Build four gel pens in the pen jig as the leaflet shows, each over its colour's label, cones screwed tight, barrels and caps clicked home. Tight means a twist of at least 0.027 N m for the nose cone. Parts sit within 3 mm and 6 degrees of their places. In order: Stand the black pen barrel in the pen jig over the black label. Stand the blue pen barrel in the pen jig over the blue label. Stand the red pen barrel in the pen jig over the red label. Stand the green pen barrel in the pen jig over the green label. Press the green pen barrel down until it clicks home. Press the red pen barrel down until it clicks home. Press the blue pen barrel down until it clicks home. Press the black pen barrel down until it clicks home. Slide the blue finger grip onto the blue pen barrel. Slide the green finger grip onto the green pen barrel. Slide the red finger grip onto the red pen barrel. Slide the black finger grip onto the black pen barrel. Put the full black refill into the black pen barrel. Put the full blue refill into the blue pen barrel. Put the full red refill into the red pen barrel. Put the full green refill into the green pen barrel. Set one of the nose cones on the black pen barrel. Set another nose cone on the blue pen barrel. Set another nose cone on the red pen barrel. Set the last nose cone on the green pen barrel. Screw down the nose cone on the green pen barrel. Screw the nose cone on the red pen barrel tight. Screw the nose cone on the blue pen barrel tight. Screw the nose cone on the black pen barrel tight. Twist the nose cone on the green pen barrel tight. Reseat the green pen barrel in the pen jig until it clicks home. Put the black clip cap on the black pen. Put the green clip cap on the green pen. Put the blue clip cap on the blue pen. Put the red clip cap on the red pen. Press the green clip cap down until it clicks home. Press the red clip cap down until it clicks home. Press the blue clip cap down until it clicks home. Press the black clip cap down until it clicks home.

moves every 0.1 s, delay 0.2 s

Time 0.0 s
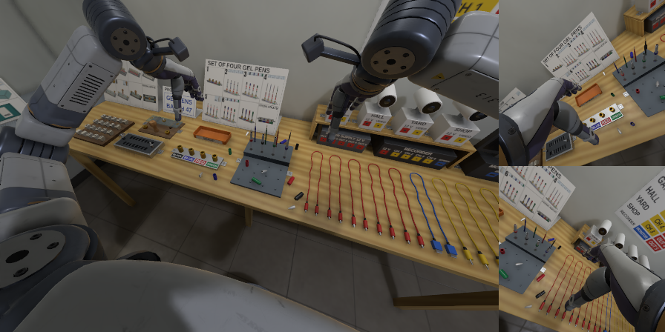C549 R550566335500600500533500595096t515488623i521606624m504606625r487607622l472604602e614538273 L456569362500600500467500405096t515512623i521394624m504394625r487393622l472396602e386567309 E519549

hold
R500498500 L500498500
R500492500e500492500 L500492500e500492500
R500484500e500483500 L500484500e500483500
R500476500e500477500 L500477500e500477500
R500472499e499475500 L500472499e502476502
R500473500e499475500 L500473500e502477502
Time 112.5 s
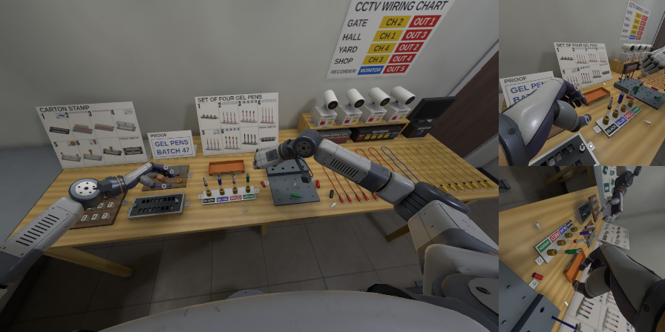C549 R514631359488583554404505471013t515527624i515566625m506544574r490540566l479539560e607596295 L426630342572568511486530406024t515473624i521434626m504434626r488433622l473431609e369599234 E493549

R509531503506494496500
R506544501502497498500
R502546500
R500539500
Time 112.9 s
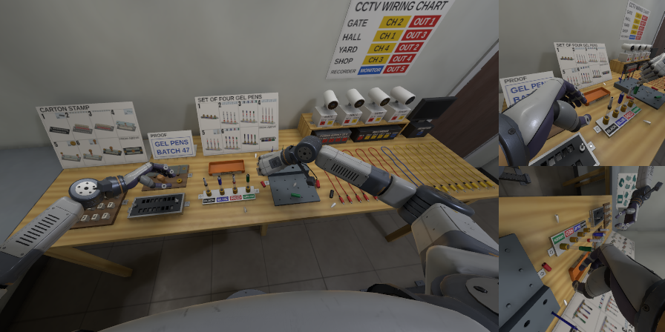C549 R517642360487579559408513462013t515527624i516566625m506544574r490540566l479539560e608598293 L426630342572568511486530406024t515473624i521434626m504434626r488433622l473431609e369599234 E493549

R500527500
R500514500
hold
hold
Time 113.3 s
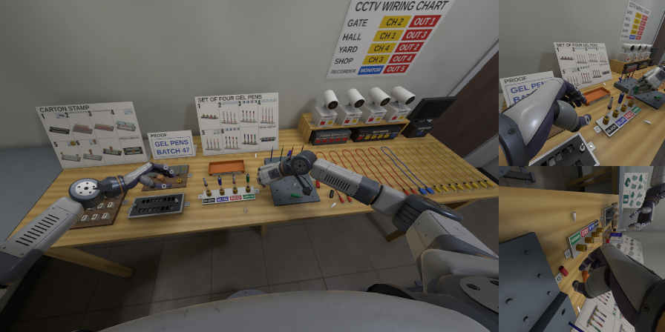C549 R517654360486580559409513462013t515527624i516566625m506544574r490540566l479539560e606603291 L426630342572568511486530406024t515473624i521434626m504434626r488433622l473431609e369599234 E493549

hold
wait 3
R500510501501498500500
R501519502501497500500
R501524501500497500500
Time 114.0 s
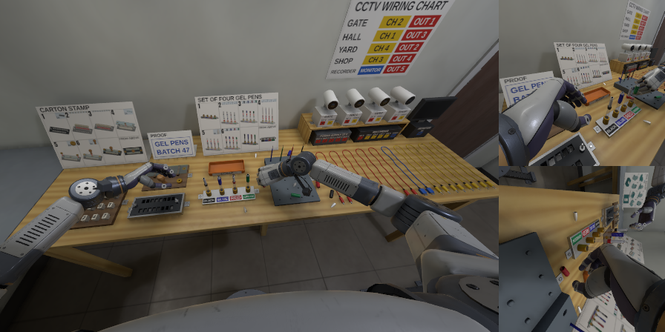C549 R517655360486579560409513461013t515527624i516566625m506544574r490540566l479539560e606603291 L426630342572568511486530406024t515473624i521434626m504434626r488433622l473431609e369599234 E493549

R501520501
R500516500
R500512500
hold
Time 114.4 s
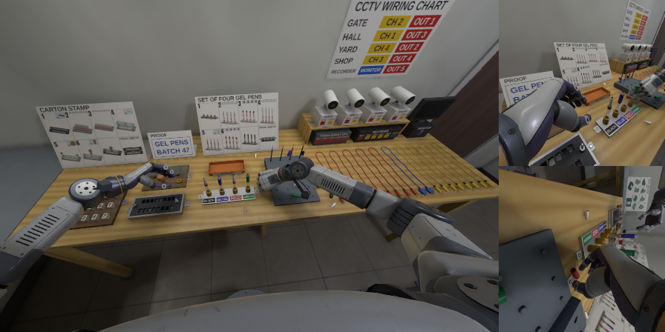C549 R517663361484579559410513459013t515527624i516566625m506544574r490540566l479539560e604606290 L426630342572568511486530406024t515473624i521434626m504434626r488433622l473431609e369599234 E493549

hold
Ri500502501
hold
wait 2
Rt500505500i500496500
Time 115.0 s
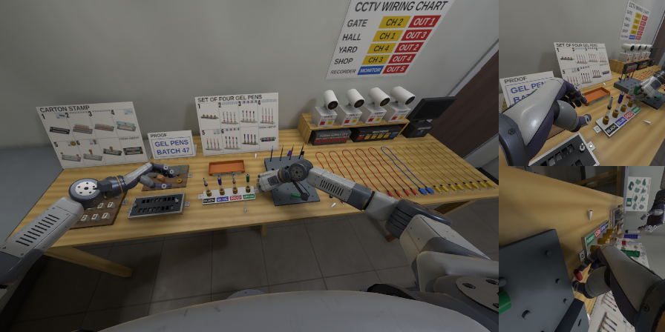C549 R517664361484579559410513459013t515527624i515565625m506544574r490540566l479539560e603607290 L426630342572568511486530406024t515473624i521434626m504434626r488433622l473431609e369599235 E493549

Ri500495500
Rt500501500i500495500
Ri501494500
R500503501i501494500
Ri501493500
Rt500503499i500497499
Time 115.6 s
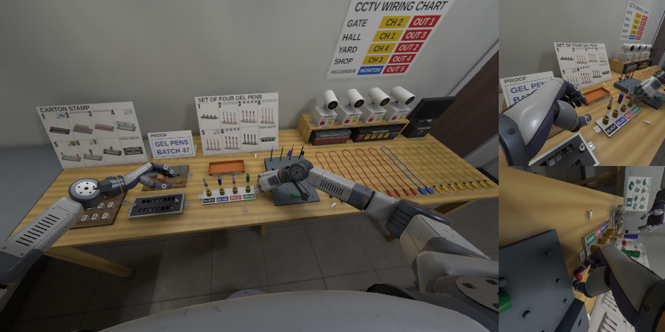C549 R517664361484579559410513459010t515527625i515561626m506544574r490540566l479539560e603607290 L426630342572568511486530406024t515473624i521434626m504434626r488433622l473431609e369599235 E493549

Rt500506499i501496498m500500498r500500498l500500498
Rm500500497r500500497
Rl501500498
Rm500500498r500501498l501501498
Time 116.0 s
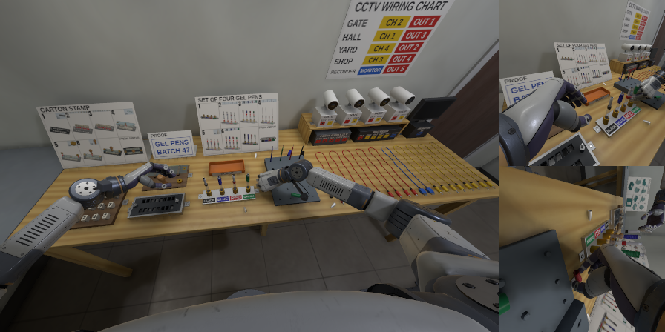C549 R517665361484579559410513459009t515527625i516559626m506544573r490540565l478539559e603607290 L426630342572568511486530406024t515473624i521434626m504434626r488433622l473431609e369599235 E493549

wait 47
R501502501
hold
hold
hold
hold
hold
hold
hold
hold
hold
hold
hold
hold
hold
hold
hold
hold
hold
hold
hold
hold
hold
hold
hold
hold
hold
hold
hold
hold
R501501501
hold
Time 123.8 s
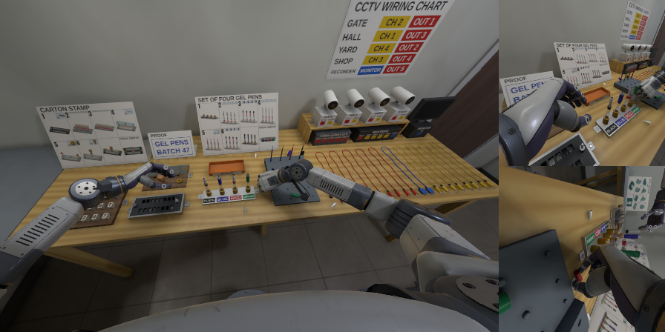C549 R517664361484579559410513459009t515527625i516559626m506544571r490541563l479540557e603607290 L426630342572568511486530406024t515473624i521434626m504434626r488433622l473431609e369599235 E493549

hold
hold
Rt500504499
hold
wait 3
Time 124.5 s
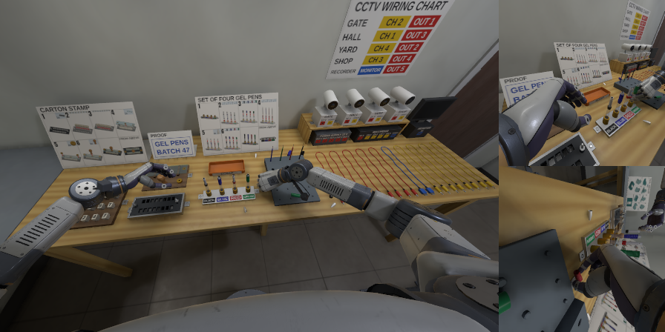C549 R517664361484579559410513459009t515527625i516559626m506544571r490541563l479540557e603607290 L426630342572568511486530406024t515473624i521434626m504434626r488433622l473431609e369599235 E493549

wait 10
R500484500499500500500
R498466500497501501500e507485508
R493451501492502502500m500500499
R487447499486503503500
R484444498482505504500t500503501i500499501m500500504r500499503l500499503
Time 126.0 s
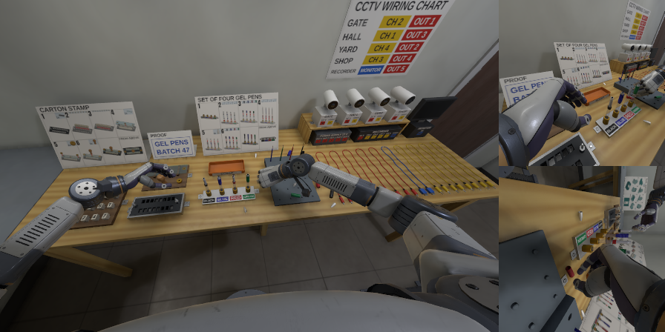C549 R516653360484582556409510459003t515531624i517555625m506544570r490541563l479540557e605602293 L426630342572568511486530406024t515473624i521434626m504434626r488433622l473431609e369599234 E493549

R483446498481506504500i500498501
R481450498481506503500t500504500i500497500
R480456498482505503500t500506500i500496500
R483471498481505502500t500506500
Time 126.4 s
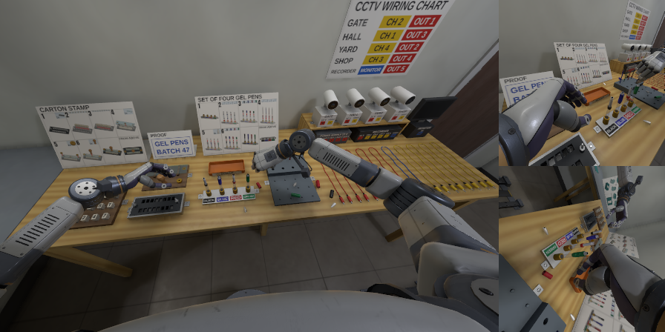C549 R509632359483592535406496466000t515534625i516553626m506544574r490540566l479539559e600595301 L426630342572568511486530406024t515473624i521434626m504434626r488433622l473431609e369599234 E493549

R489486500481506502500t500505500
R492495501481507501500t500505500
R493497501482507501500t501504499i501496499m500500499r500500499l500500499
R492498501482506501500m500500498r500500498l500500498e486496509
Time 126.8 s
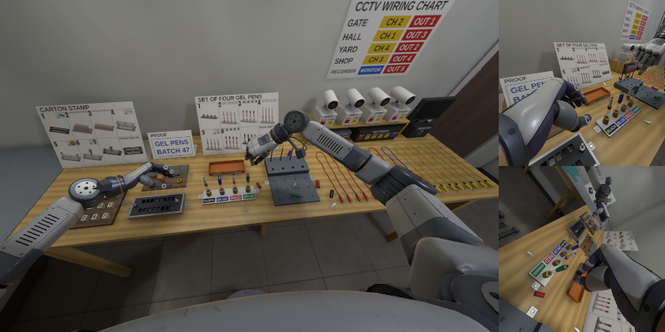C549 R504624357482597514404486475000t515539625i516552626m506544574r490540566l479539560e595593306 L426630342572568511486530406024t515473624i521434626m504434626r488433622l473431609e369599234 E493549

R491499501481506500500t500503499m500500497
R490500501481506500500t500504499r500501498l500501498
R490501500482506499500m500500498
R490501500482506499500
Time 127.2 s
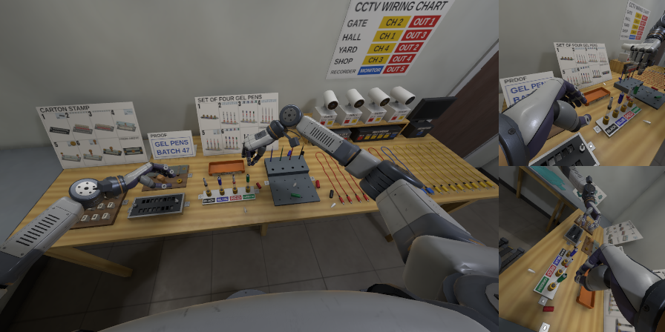C549 R501623357482598489403480488000t515539625i517551626m506544572r490540564l479539558e589592310 L426630342572568511486530406024t515473624i521434626m504434626r488433622l473431609e369599234 E493549

R490500500482506498500
R490501500481506498500
R490502500481506497500
R489503500481506497500
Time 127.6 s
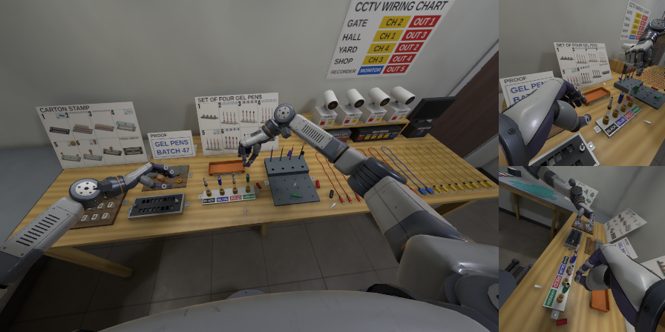C549 R497623356481592466402481501000t515540625i517551626m506544570r490541563l478540557e582593313 L426630342572568511486530406024t515473624i521434626m504434626r488433622l473431609e369599234 E493549

R489503500482505497500
R487505499482505496500t500503499
R484507498482505495500
R482509498482504495500
